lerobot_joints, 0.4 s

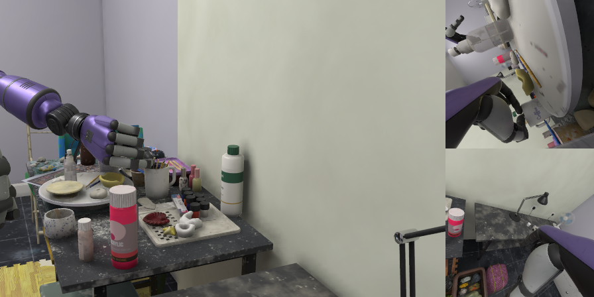R joints 100 17 -84 115 60 -98 94, 662 25 269, 0 0 -100, 100 0 0, 168, tips 26 -18 216, 37 182 218, 7 183 219, -22 184 213, -49 181 180. L joints -60 60 42 119 46 6 -61, 619 776 117, 85 46 -25, -48 88 -3, 0, tips 29 -66 196, 32 -98 198, 12 -78 113, -18 -74 101, -38 -72 92. Torso joints 396. Camera 1278 -495 551, -31 91 -27, 94 33 3
{"right_j1.pos": 100.1, "right_j2.pos": 16.6, "right_j3.pos": -84.3, "right_j4.pos": 114.6, "right_j5.pos": 60.3, "right_j6.pos": -98.5, "right_j7.pos": 94.1, "right_grip.pos": 100, "right_thumb_x.pos": 26.2, "right_thumb_y.pos": -18.5, "right_thumb_z.pos": 216.2, "right_index_x.pos": 36.9, "right_index_y.pos": 182.3, "right_index_z.pos": 218.3, "right_middle_x.pos": 6.9, "right_middle_y.pos": 183.1, "right_middle_z.pos": 219.3, "right_ring_x.pos": -21.9, "right_ring_y.pos": 183.8, "right_ring_z.pos": 212.8, "right_little_x.pos": -49.1, "right_little_y.pos": 180.7, "right_little_z.pos": 180.0, "left_j1.pos": -60.0, "left_j2.pos": 59.8, "left_j3.pos": 41.5, "left_j4.pos": 118.7, "left_j5.pos": 45.9, "left_j6.pos": 6.1, "left_j7.pos": -60.7, "left_grip.pos": 0, "left_thumb_x.pos": 28.8, "left_thumb_y.pos": -65.6, "left_thumb_z.pos": 195.6, "left_index_x.pos": 32.0, "left_index_y.pos": -98.4, "left_index_z.pos": 197.5, "left_middle_x.pos": 11.6, "left_middle_y.pos": -77.9, "left_middle_z.pos": 112.6, "left_ring_x.pos": -17.8, "left_ring_y.pos": -73.7, "left_ring_z.pos": 100.9, "left_little_x.pos": -38.4, "left_little_y.pos": -72.5, "left_little_z.pos": 91.6, "t1.pos": 396.1}

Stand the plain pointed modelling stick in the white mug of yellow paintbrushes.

{"right_j1.pos": 100.1, "right_j2.pos": 16.7, "right_j3.pos": -84.3, "right_j4.pos": 114.6, "right_j5.pos": 60.3, "right_j6.pos": -98.5, "right_j7.pos": 94.1, "right_grip.pos": 100, "right_thumb_x.pos": 26.1, "right_thumb_y.pos": -18.5, "right_thumb_z.pos": 216.2, "right_index_x.pos": 36.9, "right_index_y.pos": 182.3, "right_index_z.pos": 218.3, "right_middle_x.pos": 6.9, "right_middle_y.pos": 183.1, "right_middle_z.pos": 219.3, "right_ring_x.pos": -21.9, "right_ring_y.pos": 183.8, "right_ring_z.pos": 212.8, "right_little_x.pos": -49.1, "right_little_y.pos": 180.7, "right_little_z.pos": 180.0, "left_j1.pos": -60.0, "left_j2.pos": 59.8, "left_j3.pos": 41.5, "left_j4.pos": 118.7, "left_j5.pos": 45.9, "left_j6.pos": 6.2, "left_j7.pos": -60.7, "left_grip.pos": 3, "left_thumb_x.pos": 28.9, "left_thumb_y.pos": -59.8, "left_thumb_z.pos": 195.6, "left_index_x.pos": 31.0, "left_index_y.pos": -104.1, "left_index_z.pos": 197.4, "left_middle_x.pos": 11.0, "left_middle_y.pos": -75.6, "left_middle_z.pos": 127.3, "left_ring_x.pos": -17.7, "left_ring_y.pos": -72.6, "left_ring_z.pos": 109.1, "left_little_x.pos": -36.3, "left_little_y.pos": -67.0, "left_little_z.pos": 100.5, "t1.pos": 396.1}
